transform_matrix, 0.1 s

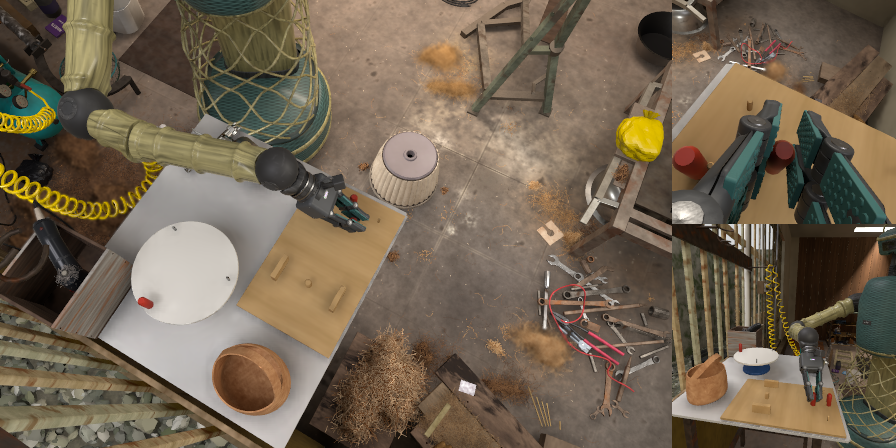R 805 329 65, 24 70 -68, 94 -33 0, 17. Base. Camera 1184 279 1054, -35 1 -94, 2 100 0
matrix: 0.222 0.944 0.244 0.805 0.639 -0.330 0.695 0.329 0.737 0.002 -0.676 0.065; gripper: 0.017
base: 0.000 0.000 0.000

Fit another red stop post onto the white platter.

matrix: 0.281 0.910 0.306 0.814 0.616 -0.416 0.669 0.314 0.736 0.000 -0.677 0.095; gripper: 0.009
